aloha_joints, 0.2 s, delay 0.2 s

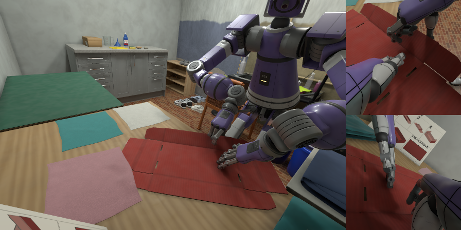R joints 78 14 -92 102 4 -76 82, 469 97 23, 21 6 -97, 94 26 22, 31, tips 16 15 108, 16 78 107, 6 44 74, -10 40 66. L joints 73 44 -52 73 85 -87 -36, 472 250 36, -45 16 -88, -39 85 35, 30, tips 56 -104 75, 27 -144 97, 4 -155 100, -18 -145 97. Torso joints 444. Base. Camera 934 393 406, -54 -70 -46, -81 57 8
[1.282, 0.765, -0.909, 1.281, 1.486, -1.526, -0.632, 0.32, 0.056, -0.104, 0.075, 0.027, -0.144, 0.097, 0.004, -0.155, 0.100, -0.018, -0.145, 0.097, 1.361, 0.253, -1.612, 1.786, 0.063, -1.327, 1.434, 0.32, 0.016, 0.015, 0.108, 0.016, 0.078, 0.107, 0.006, 0.044, 0.074, -0.010, 0.040, 0.066, 0.444, 0.000, 0.000, 0.000]

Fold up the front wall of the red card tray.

[1.294, 0.743, -0.936, 1.252, 1.468, -1.558, -0.631, 0.29, 0.056, -0.104, 0.075, 0.027, -0.143, 0.097, 0.003, -0.150, 0.106, -0.016, -0.139, 0.103, 1.417, 0.224, -1.585, 1.739, 0.189, -1.319, 1.386, 0.29, 0.015, 0.018, 0.106, 0.016, 0.078, 0.107, 0.006, 0.044, 0.074, -0.010, 0.040, 0.066, 0.443, 0.000, 0.000, 0.000]
